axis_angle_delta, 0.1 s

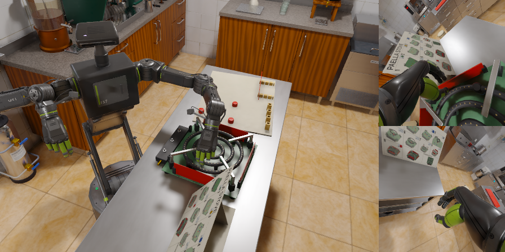R 447 -289 1162, -1 1 -100, 100 0 -1, 24, tips 15 28 125, 23 66 125, 6 66 125, -10 40 66, -22 39 59. L 642 196 1046, 8 -2 -100, -65 76 -7, 18, tips 15 -30 124, 23 -63 126, 6 -63 126, -10 -40 66, -21 -39 59. Base. Camera 1321 -291 1948, -65 39 -65, 50 87 3

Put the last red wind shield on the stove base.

right position: -0.7 0.6 0.5; rotation: -0.72 -0.69 0.13 0.6; gripper: 2.4; thumb: -0.1 0.0 0.0; index: 0.0 0.0 0.0; middle: 0.0 0.0 0.0; ring: 0.0 0.0 0.0; little: 0.0 0.0 0.0
left position: -0.6 0.6 0.3; rotation: -0.72 -0.68 0.13 0.5; thumb: 0.0 0.0 0.0; index: 0.0 -0.1 0.0; middle: 0.0 0.0 0.0; ring: 0.0 0.0 0.0; little: 0.0 0.0 0.0
base: -3.4 2.8 2.7
